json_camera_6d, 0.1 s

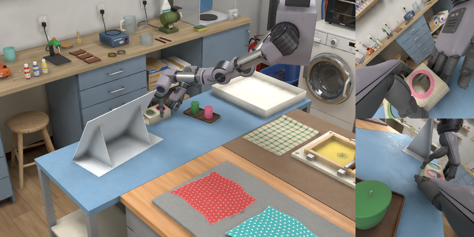R 9 -36 2574, 9 90 42, -77 33 -54, 30, tips 55 104 74, 30 144 97, 5 153 102, -20 145 97, -44 122 86. L -113 -36 2485, 3 89 45, 56 36 -75, 84, tips 15 3 124, 25 -97 125, 5 -95 125, -15 -90 121, -37 -89 109. Base. Camera 1212, 0 -87 -49
{"right": {"position": [0.009, -0.036, 2.574], "rotation": [0.627, 0.277, -0.728, -0.774, 0.330, -0.541], "gripper": 0.030, "thumb": [0.055, 0.104, 0.074], "index": [0.030, 0.144, 0.097], "middle": [0.005, 0.153, 0.102], "ring": [-0.020, 0.145, 0.097], "little": [-0.044, 0.122, 0.086]}, "left": {"position": [-0.113, -0.036, 2.485], "rotation": [0.830, -0.273, 0.486, 0.557, 0.357, -0.750], "gripper": 0.084, "thumb": [0.015, 0.003, 0.124], "index": [0.025, -0.097, 0.125], "middle": [0.005, -0.095, 0.125], "ring": [-0.015, -0.090, 0.121], "little": [-0.037, -0.089, 0.109]}, "base": [0.000, 0.000, 0.000]}

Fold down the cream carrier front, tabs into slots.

{"right": {"position": [0.017, -0.029, 2.576], "rotation": [0.631, 0.264, -0.729, -0.763, 0.377, -0.525], "gripper": 0.014, "thumb": [0.056, 0.104, 0.075], "index": [0.030, 0.144, 0.096], "middle": [0.005, 0.140, 0.115], "ring": [-0.020, 0.144, 0.097], "little": [-0.044, 0.122, 0.085]}, "left": {"position": [-0.111, -0.026, 2.489], "rotation": [0.831, -0.273, 0.484, 0.555, 0.354, -0.753], "gripper": 0.081, "thumb": [0.014, 0.001, 0.124], "index": [0.025, -0.094, 0.125], "middle": [0.005, -0.094, 0.125], "ring": [-0.015, -0.090, 0.121], "little": [-0.037, -0.089, 0.109]}, "base": [0.000, 0.000, 0.000]}
